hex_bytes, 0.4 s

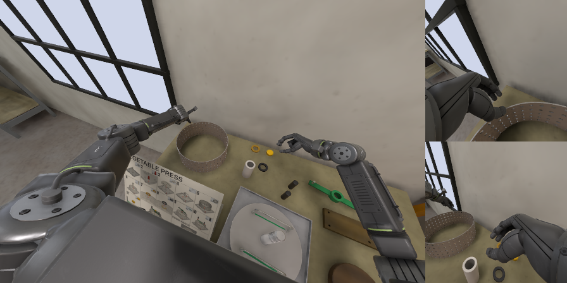R 283 475 344, -62 78 9, 5 -7 100, 20, tips 13 24 104, 20 55 106, 5 57 104, -9 34 55, -18 33 50. L -149 603 640, 31 93 22, 58 0 -81, 20, tips 13 -23 104, 20 -56 105, 5 -56 105, -8 -34 56, -18 -33 50. Base. Head 21 52. Camera 758, 0 78 62, 100 0 0

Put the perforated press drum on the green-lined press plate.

A288C0BF49A16F25BEC098007B081880083D8038008108108017FE80D8008008007F47F481E800800800BF3800800800800800800800800800800800800800800800800800800800800
